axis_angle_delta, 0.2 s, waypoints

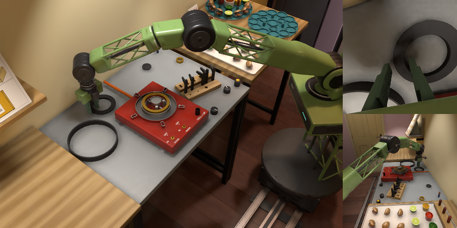R 1133 112 833, 0 0 -100, -65 -76 0, 35. Base. Camera 847 1260 1998, -3 -69 -72, -100 5 0

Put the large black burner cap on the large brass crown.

position: 0.0 -0.2 -1.0; rotation: 0.02 0.99 -0.11 0.2
base: 0.0 0.0 0.0
